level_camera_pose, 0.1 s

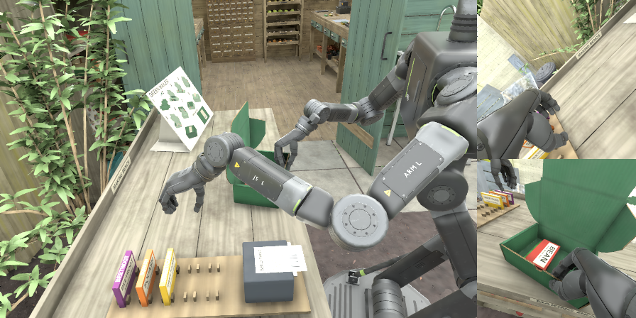R 134 600 940, -6 90 -42, -99 -1 11, 0, tips 16 39 124, 21 51 125, 5 50 125, -12 47 121, -28 49 109. L -166 513 637, -9 100 2, 98 10 -20, 44, tips 15 -18 124, 21 -77 126, 4 -76 126, -12 -77 121, -27 -79 109. Base. Camera 1519, -3 51 86, 100 5 0
R534650485494590458401499511000t500500500i500500500m500500500r500500500l500500500 L459628409491600502598510480044t500500500i500500500m500500500r500500500l500500500 B500500500

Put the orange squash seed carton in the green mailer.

R534652485495591458401500511000t502536480i498475486m500493497r501497498 L447628401487599501599513495044i500501500
